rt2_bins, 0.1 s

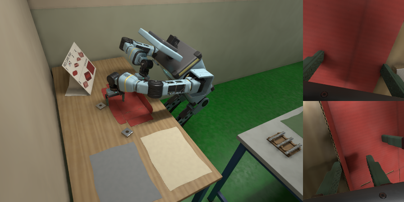R 422 -7 881, 33 0 -95, 94 3 33, 49. L 605 3 815, 0 0 -100, 100 3 0, 110. Base. Camera 878 1029 1688, -38 -68 -63, -89 45 6

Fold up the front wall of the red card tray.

0 128 128 128 128 128 128 143 128 128 128 128 128 128 1 128 128 128
